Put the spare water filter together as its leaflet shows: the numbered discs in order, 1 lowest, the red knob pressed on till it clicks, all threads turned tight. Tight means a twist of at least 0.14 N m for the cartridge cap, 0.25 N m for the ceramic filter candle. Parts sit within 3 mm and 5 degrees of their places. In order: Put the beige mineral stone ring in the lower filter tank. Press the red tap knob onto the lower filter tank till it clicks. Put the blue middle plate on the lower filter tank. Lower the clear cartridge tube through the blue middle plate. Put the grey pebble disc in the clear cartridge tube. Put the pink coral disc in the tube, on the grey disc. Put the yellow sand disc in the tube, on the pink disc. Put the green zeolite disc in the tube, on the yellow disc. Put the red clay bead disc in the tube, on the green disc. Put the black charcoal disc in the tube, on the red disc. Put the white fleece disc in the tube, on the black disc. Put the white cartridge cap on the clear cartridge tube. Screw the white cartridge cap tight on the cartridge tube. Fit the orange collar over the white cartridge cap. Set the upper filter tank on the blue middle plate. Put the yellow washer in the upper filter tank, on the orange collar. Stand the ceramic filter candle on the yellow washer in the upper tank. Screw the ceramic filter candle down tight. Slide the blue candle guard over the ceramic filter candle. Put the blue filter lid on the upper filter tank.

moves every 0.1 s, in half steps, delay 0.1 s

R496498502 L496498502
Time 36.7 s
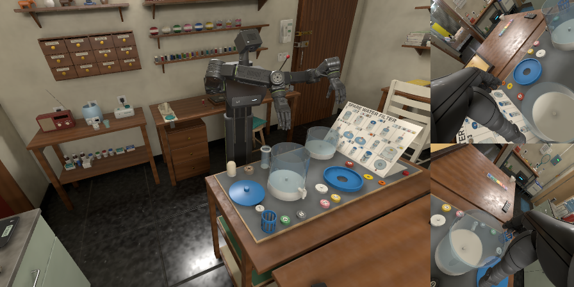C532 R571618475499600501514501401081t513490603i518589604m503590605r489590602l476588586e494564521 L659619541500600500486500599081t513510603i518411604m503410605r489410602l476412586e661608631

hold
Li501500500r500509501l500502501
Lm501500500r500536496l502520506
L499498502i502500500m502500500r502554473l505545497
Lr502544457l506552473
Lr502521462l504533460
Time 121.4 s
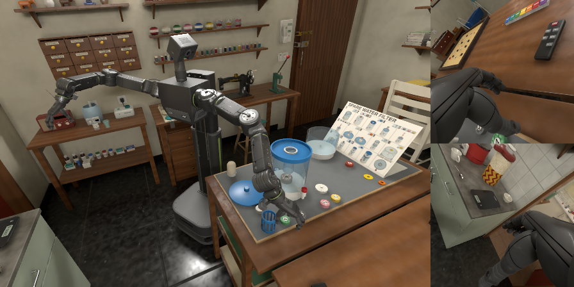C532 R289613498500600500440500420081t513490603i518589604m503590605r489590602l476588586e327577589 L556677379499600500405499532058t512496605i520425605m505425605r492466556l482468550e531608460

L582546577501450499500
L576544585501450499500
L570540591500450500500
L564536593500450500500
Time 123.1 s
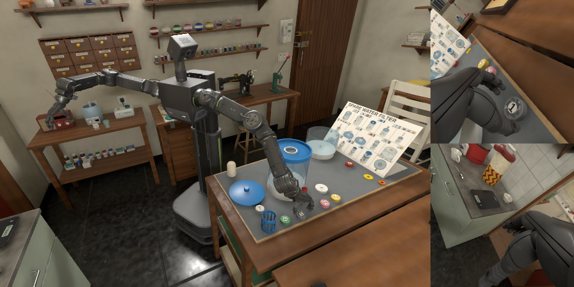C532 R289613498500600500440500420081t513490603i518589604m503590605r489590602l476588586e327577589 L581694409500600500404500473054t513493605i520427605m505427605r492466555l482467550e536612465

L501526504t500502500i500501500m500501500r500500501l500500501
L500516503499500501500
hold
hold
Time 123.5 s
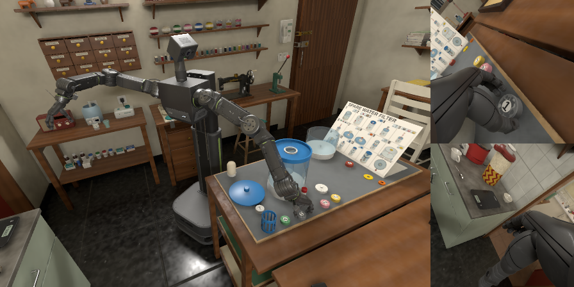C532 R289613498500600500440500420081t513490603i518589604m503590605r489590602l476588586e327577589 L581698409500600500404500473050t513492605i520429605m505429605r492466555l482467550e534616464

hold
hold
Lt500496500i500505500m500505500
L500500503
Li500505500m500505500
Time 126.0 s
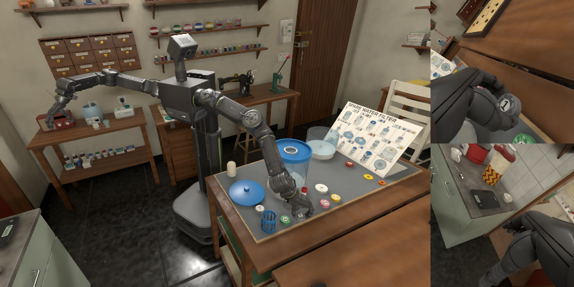C532 R289613498500600500440500420081t513490603i518589604m503590605r489590602l476588586e327577589 L573685395499600501400499502036t513487604i520439605m505438605r492466548l482466544e535611464

L433440421497552500500r499499499
L427442423497552500500i499508498e484486482
L422446427499552499500r500499499e479486479
L416446433500552500500
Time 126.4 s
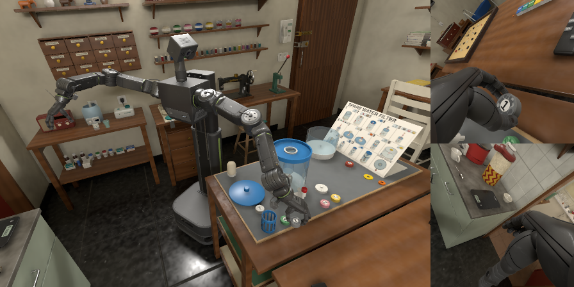C532 R289613498500600500440500420081t513490603i518589604m503590605r489590602l476588586e327578589 L562676382500600501405499531035t513487605i520439605m505438605r491465547l482465543e533609462

L412448437500552500500
L407450446499552501500
L401452454497552500500t501487498i500506499m500506498r499499500
L393454467497552500500t500489498i500505499m500505498
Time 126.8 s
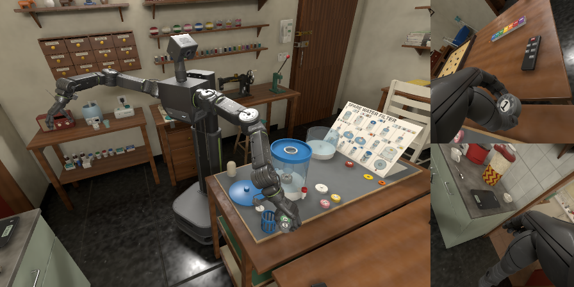C532 R289613498500600500440500420081t513490603i518589604m503590605r489590602l476588586e327578589 L548668372500600501417499556035t513487605i520440605m505438605r492465547l482465543e530607459

L388456476499552501500t500488498m500505499
L387458490499552501500t501487498m500506499
L387458502499552501500t501486498i499506499
L387460514500552500500t501485498i499507499m500508498
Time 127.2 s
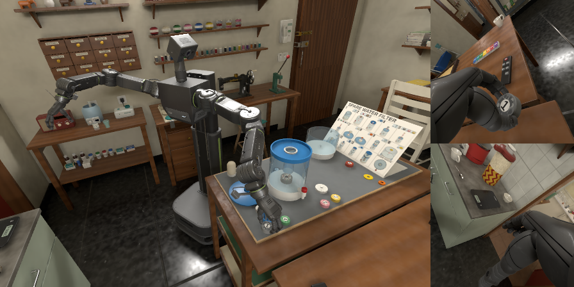C532 R289613498500600500440500420081t513490603i518589604m503590605r489590602l476588586e327578589 L531662367500600500437500578036t513487605i520439605m505438606r491464547l482465543e530605460

L388460524500552500500
L389460534501552501500
L393460542501552501500
L395460550501552501500
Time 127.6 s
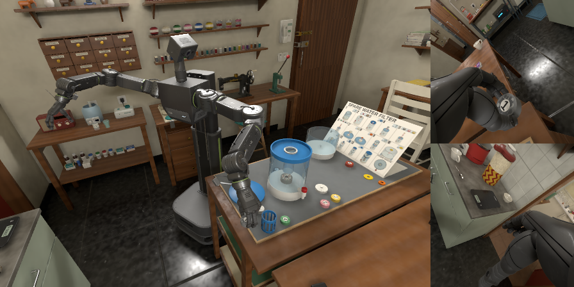C532 R289613498500600500440500420081t513490603i518589604m503590605r489590602l476588586e327578589 L513656371501600500462500592035t513487605i520439606m506438606r491464547l482465543e533603462

L400460556501550501500
L401458561500550503500
L404456564501552501500
L405454568501552501500
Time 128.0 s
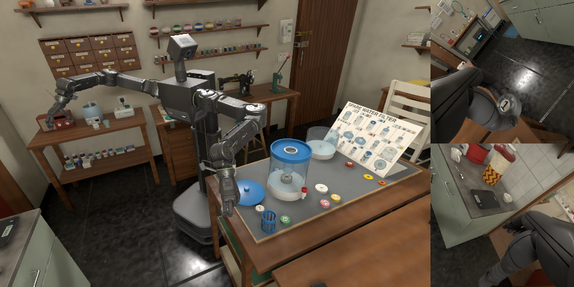C532 R289613498500600500440500420081t513490603i518589604m503590605r489590602l476588586e327578589 L496649379501600500489500599035t513487605i520439606m506438606r491464547l482465543e537602465

L409454570501552501500t502485497
L412452573501552501500
L415450576501552501500
L417448576501552501500
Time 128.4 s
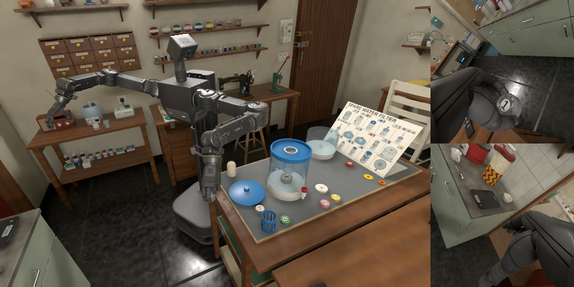C532 R289613498500600500440500420081t513490603i518589604m503590605r489590602l476588586e327578589 L482642389501600500517500598035t513486605i520439606m506438606r491464547l482465543e539601467

L419446577501552501500
L422444577501552501500
L424444578501552501500
L426442576500552500500
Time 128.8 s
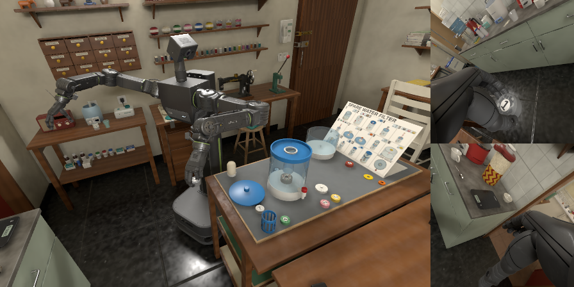C532 R289613498500600500440500420081t513490603i518589604m503590605r489590602l476588586e327578589 L469634401500600500545500590035t514486605i520439606m506438606r491464547l482465543e539600467

L432442574500550500500
L444450563503542500500
L456460550503532500500
L474474531503520500500
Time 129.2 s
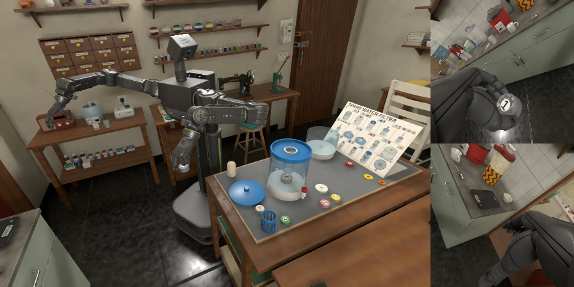C532 R289613499500600500440500420081t513490603i518589604m503590605r489590602l476588586e327578589 L458625412501600499566500575035t514486605i520439606m506438606r491464547l482465543e538600466

hold
hold
hold
hold
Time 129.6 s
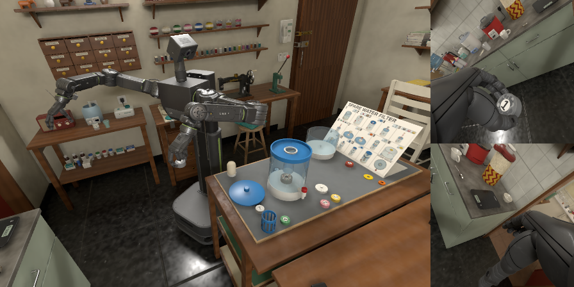C532 R289613498500600500440500420081t513490603i518589604m503590605r489590602l476588586e327578589 L456623415501600500571499571035t514486605i520439606m506438606r491464547l482465543e536599465

hold
B496503502
B488509506
B479516510
B471521514
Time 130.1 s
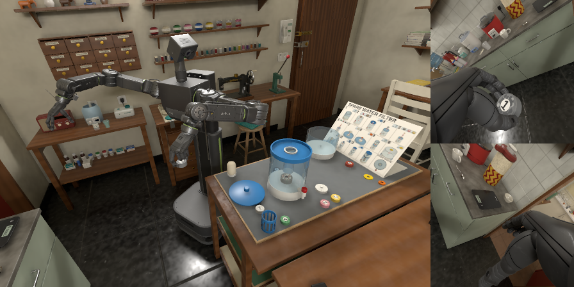C532 R291614498500600500440500420081t513490603i518589604m503590605r489590602l476588586e329578589 L458623415501600500570499571035t514486605i520439606m506438606r491464547l482465543e540599466

B464526518
B458530522
B453534524
B449537525
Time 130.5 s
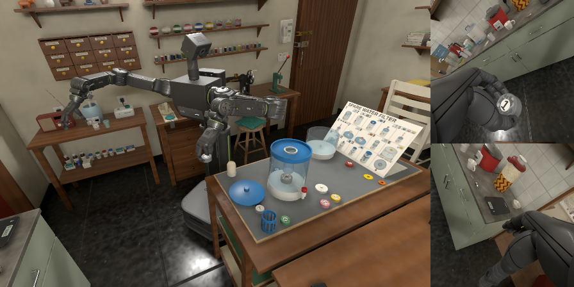C532 R314613495500600500445500417081t513490603i518589604m503590605r489590602l476588586e346578588 L485623422501600500566499575035t514486605i520439606m506438606r491464547l482465543e563599477

B446538526
B445539527
B446538528
B448537527
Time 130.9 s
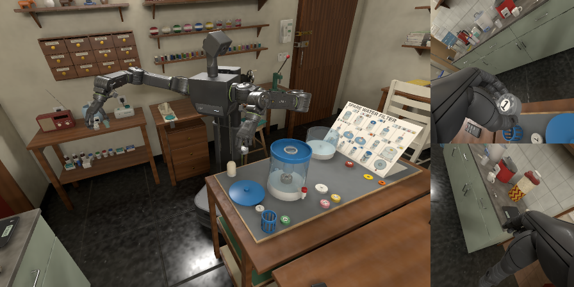C532 R347613493500600500451500413081t513490603i518589604m503590605r489590602l476588586e372578588 L524623433501600500560499580035t514486605i520439606m506438606r491464547l482465543e597599494

B451535524
B456532522
B462527519
B469523516
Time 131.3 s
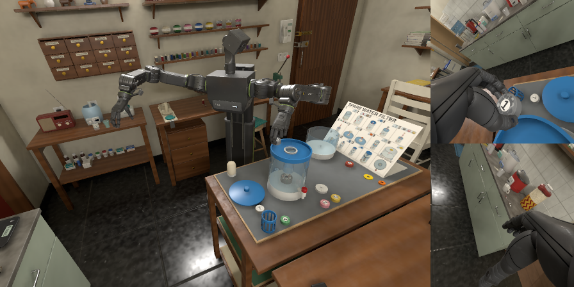C532 R379613494500600500458500409081t513490603i518589604m503590605r489590602l476588586e395578590 L559623447500600500554499584035t514486605i520439606m506438606r491464547l482465543e627599513

B476518512
B484511508
B493505504
hold
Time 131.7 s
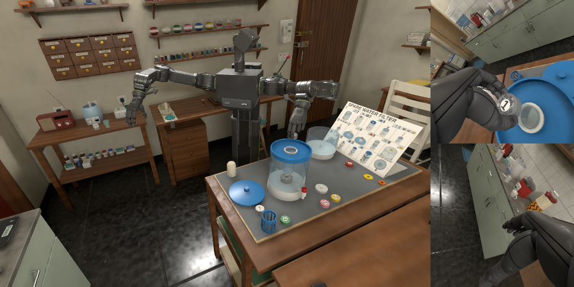C532 R395613495499600500462499408081t513490603i518589604m503590605r489590602l476588586e408578592 L577623456500600500551500586035t514486605i520439606m506438606r491464547l482465543e641599524

hold
hold
hold
hold
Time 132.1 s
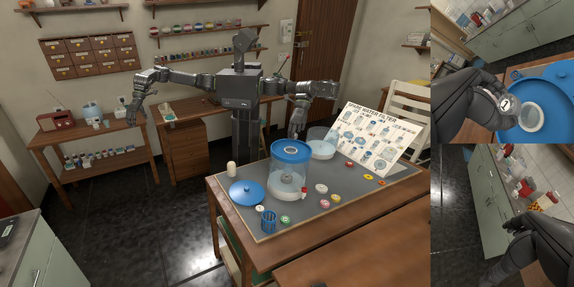C532 R394614494500600500462500408081t513490603i518589604m503590605r489590602l476588586e408578591 L576623455501600501551499586035t514486605i520439606m506438606r491464547l482465543e642599524

hold
hold
hold
L498504501500506500500
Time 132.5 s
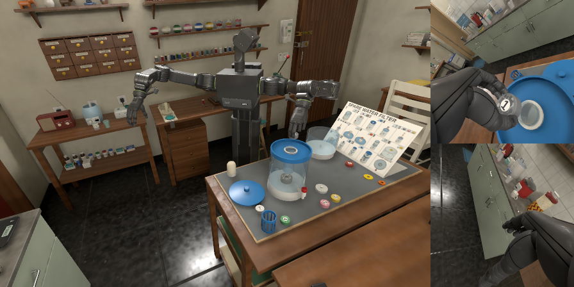C532 R395613495500600500462500408081t513490603i518589604m503590605r489590602l476588586e408578592 L577623456500600500550499586035t514486605i520439606m506438606r491464547l482465543e642599525

L498508501500514500500
L498516501498526501500t500485497m499508497
L496524502498536501500
L496528502498542501500
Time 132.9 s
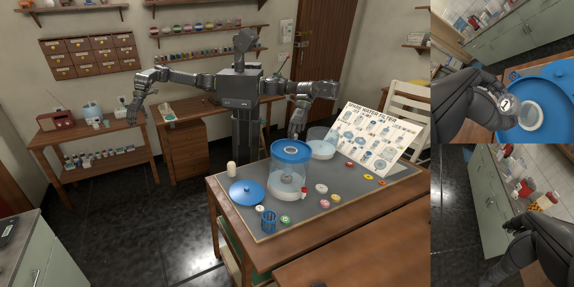C532 R395613495500600500462500408081t513490603i518589604m503590605r489590602l476588586e408578592 L577624456501600500556499583035t514486605i520439606m505438605r491464547l482465543e642599525

L497530504500544500500
L500526504500538500500
L500518504501530502500
L500510504
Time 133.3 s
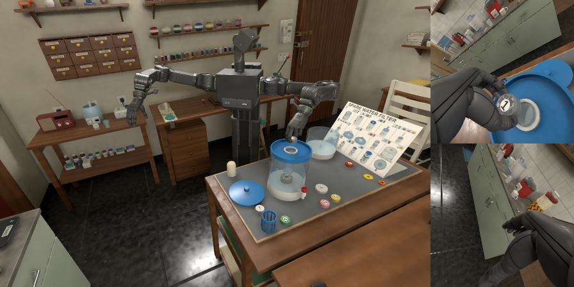C532 R395613495500600500462500408081t513490603i518589604m503590605r489590602l476588586e408578592 L576629456501600500573499568035t513486604i520439606m505438605r491464547l482465543e643600525

L499504503
hold
hold
hold
